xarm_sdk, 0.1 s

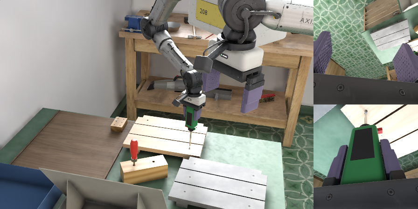R -5 -186 224, 0 0 -100, 26 -97 0, 42. L 461 410 733, 0 0 -100, 0 -100 0, 94. Base. Camera 979 855 1088, -53 -69 -50, -80 60 2
right.set_servo_cartesian([-5.3, -186.1, 224.3, -179.8, 0.0, 14.8])
right.set_gripper_position(378)
left.set_servo_cartesian([461.2, 409.6, 732.6, 180.0, 0.0, 0.0])
left.set_gripper_position(850)
base.move(0.0, 0.0, 0.0)

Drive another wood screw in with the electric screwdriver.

right.set_servo_cartesian([-5.0, -186.6, 224.3, -179.9, 0.1, 14.7])
right.set_gripper_position(288)
left.set_servo_cartesian([461.2, 409.7, 732.8, 180.0, 0.0, 0.0])
base.move(-0.1, 0.0, 0.0)
